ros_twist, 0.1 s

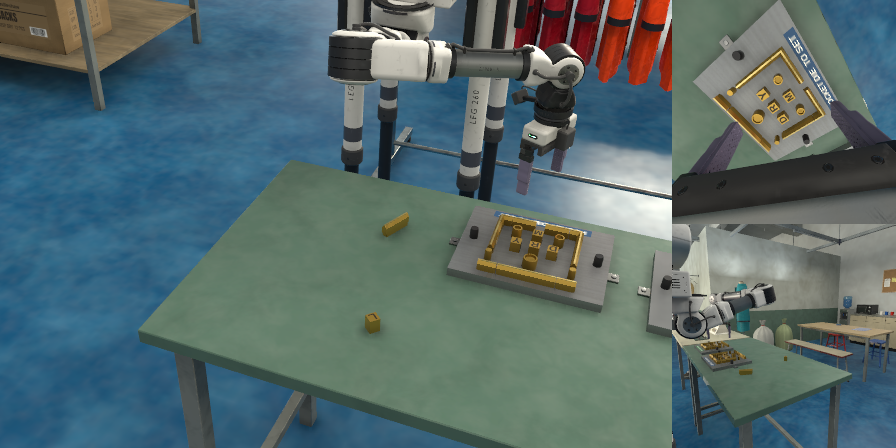R 436 357 169, 0 0 -100, -93 37 0, 110. Base. Camera 1741 478 927, -76 -31 -57, -39 92 1

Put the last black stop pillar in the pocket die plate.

finished: true
